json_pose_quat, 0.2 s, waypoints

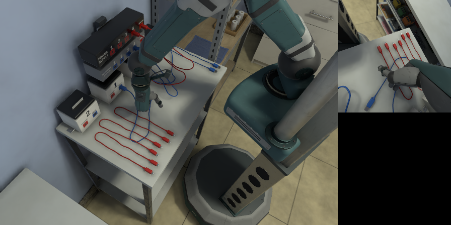R 366 349 91, 40 -44 -80, -51 62 -60, 0, tips 71 53 106, 20 45 120, 5 46 118. Base. Camera -109 656 841, 42 -38 -82, -61 -79 5
{"arm": {"position": [0.366, 0.349, 0.091], "rotation": [0.120, -0.324, 0.892, -0.291], "gripper": 0.000, "thumb": [0.071, 0.053, 0.106], "index": [0.020, 0.045, 0.120], "middle": [0.005, 0.046, 0.118]}, "base": [0.000, 0.000, 0.000]}

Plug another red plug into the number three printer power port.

{"arm": {"position": [0.347, 0.345, 0.088], "rotation": [0.056, -0.141, 0.939, -0.309], "thumb": [0.071, 0.053, 0.105]}}
